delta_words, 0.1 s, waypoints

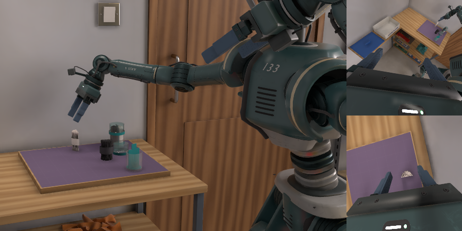R -338 462 1827, -47 86 -21, -41 0 91, 68. L 98 110 903, -66 59 46, 59 2 81, 110. Base. Camera 608, 1 24 97, 100 -3 0

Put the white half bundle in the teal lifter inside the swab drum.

R left 2 down 48 away 1 tipaway 0 close 8 L right 0 B500500500
